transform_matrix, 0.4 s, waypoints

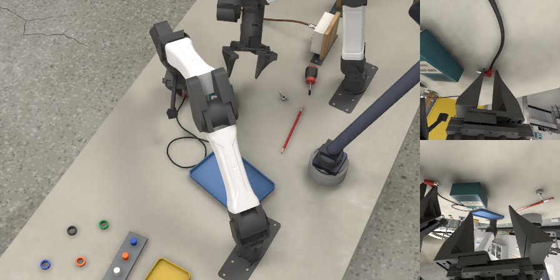R 322 -116 76, -26 58 -77, -77 -61 -20, 75. L 448 -14 15, 1 -42 -91, 97 24 -10, 22. Camera -254 997 1524, 30 -49 -82, -85 -52 0
right matrix: 0.589 -0.766 -0.258 0.322 -0.538 -0.610 0.582 -0.116 -0.603 -0.204 -0.771 0.076; gripper: 0.075
left matrix: -0.256 0.967 0.008 0.448 0.878 0.236 -0.417 -0.014 -0.405 -0.099 -0.909 0.015; gripper: 0.022

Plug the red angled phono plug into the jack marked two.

right matrix: 0.588 -0.766 -0.258 0.322 -0.539 -0.609 0.582 -0.116 -0.603 -0.203 -0.772 0.076
left matrix: -0.255 0.967 0.012 0.449 0.878 0.237 -0.417 -0.015 -0.406 -0.096 -0.909 0.014; gripper: 0.003
